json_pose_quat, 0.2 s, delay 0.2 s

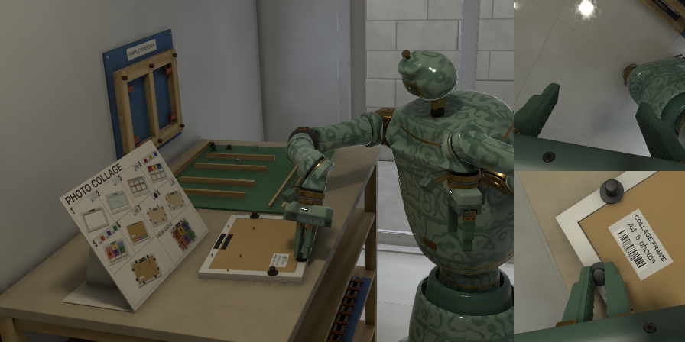R 638 83 36, 36 23 -91, 53 -85 -1, 13. L 401 363 132, 1 0 -100, -42 -91 0, 86. Base. Camera 1357 1347 791, -41 -85 -35, -89 45 -6
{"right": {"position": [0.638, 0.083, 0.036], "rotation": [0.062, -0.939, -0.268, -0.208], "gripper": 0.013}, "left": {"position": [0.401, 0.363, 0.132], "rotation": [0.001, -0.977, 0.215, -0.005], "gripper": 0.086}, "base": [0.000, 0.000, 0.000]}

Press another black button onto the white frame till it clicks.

{"right": {"position": [0.638, 0.083, 0.038], "gripper": 0.028}, "left": {"position": [0.401, 0.363, 0.131]}}
